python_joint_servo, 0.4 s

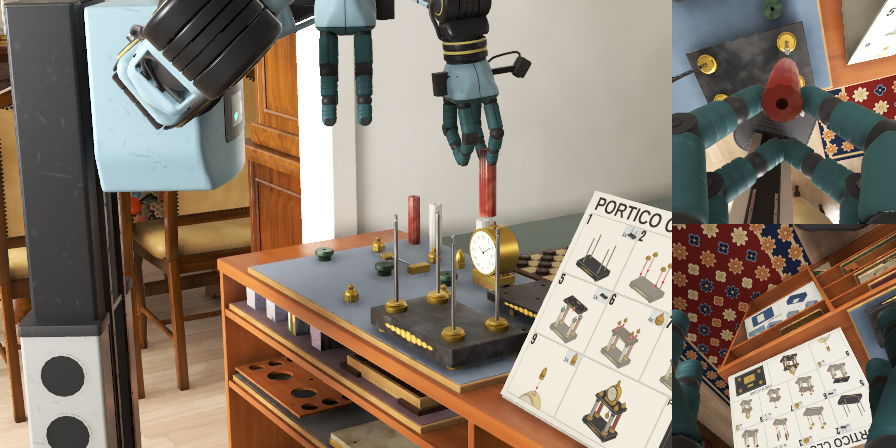R joints 128 73 -85 136 130 -109 -19, 268 -233 424, 0 0 -100, 0 100 0, 112, tips 19 -66 131, 19 66 131, -19 66 131, -19 -66 131. L joints 113 29 -103 106 -77 83 -1, 442 65 304, 10 3 -99, 26 -97 -1, 15, tips 19 15 129, 19 -17 130, -19 -5 126, -19 5 126. Torso joints 752. Base. Camera 276 -1463 603, -2 97 -25, 100 1 -2
right.servo_j([2.237, 1.272, -1.476, 2.380, 2.263, -1.904, -0.333])
right.gripper.move(0.112)
right.move_thumb(0.019, -0.066, 0.131)
right.move_index(0.019, 0.066, 0.131)
right.move_middle(-0.019, 0.066, 0.131)
right.move_ring(-0.019, -0.066, 0.131)
left.servo_j([1.965, 0.499, -1.799, 1.846, -1.351, 1.453, -0.010])
left.gripper.move(0.015)
left.move_thumb(0.019, 0.015, 0.129)
left.move_index(0.019, -0.017, 0.130)
left.move_middle(-0.019, -0.005, 0.126)
left.move_ring(-0.019, 0.005, 0.126)
torso.move(0.752)
base.move(0.000, 0.000, 0.000)

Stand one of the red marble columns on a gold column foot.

right.servo_j([2.237, 1.274, -1.476, 2.380, 2.264, -1.903, -0.333])
left.servo_j([1.954, 0.489, -1.804, 1.847, -1.364, 1.435, 0.004])
left.gripper.move(0.000)
left.move_thumb(0.019, -0.005, 0.120)
left.move_index(0.019, 0.016, 0.111)
left.move_middle(-0.019, 0.015, 0.113)
left.move_ring(-0.019, -0.014, 0.114)
